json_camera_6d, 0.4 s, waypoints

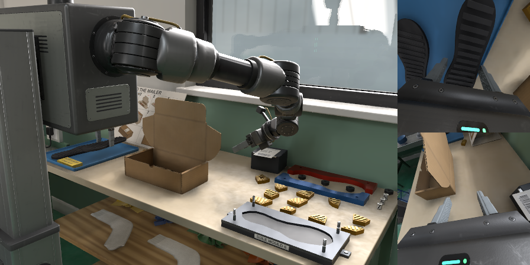R 154 53 1347, -67 42 61, 60 -19 78, 60. L -420 43 1655, -1 96 26, 82 16 -55, 73. Base. Camera 1346, 1 -97 -26
{"right": {"position": [0.154, 0.053, 1.347], "rotation": [-0.444, -0.887, 0.124, 0.596, -0.189, 0.780], "gripper": 0.060}, "left": {"position": [-0.420, 0.043, 1.655], "rotation": [0.574, -0.211, 0.791, 0.819, 0.158, -0.552], "gripper": 0.073}, "base": [0.000, 0.000, 0.000]}

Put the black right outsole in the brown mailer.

{"right": {"position": [0.155, 0.053, 1.347], "rotation": [-0.444, -0.887, 0.124, 0.597, -0.190, 0.780], "gripper": 0.060}, "left": {"position": [-0.409, -0.003, 1.614], "rotation": [0.830, -0.140, 0.540, 0.558, 0.217, -0.801], "gripper": 0.048}, "base": [0.000, 0.000, 0.000]}
